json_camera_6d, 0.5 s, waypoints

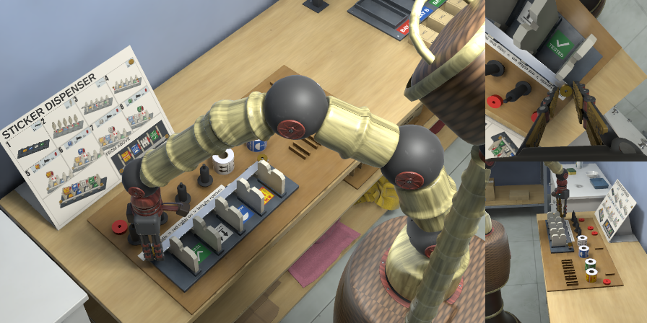R -210 204 1643, 0 62 79, 0 79 -62, 32. Base. Camera 1492, -1 -62 -79
{"arm": {"position": [-0.210, 0.204, 1.643], "rotation": [1.000, 0.000, -0.002, -0.001, 0.788, -0.615], "gripper": 0.032}, "base": [0.000, 0.000, 0.000]}

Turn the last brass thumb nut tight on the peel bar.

{"arm": {"position": [-0.210, 0.205, 1.643], "rotation": [0.689, -0.573, 0.444, 0.725, 0.539, -0.429], "gripper": 0.021}, "base": [0.000, 0.000, 0.000]}
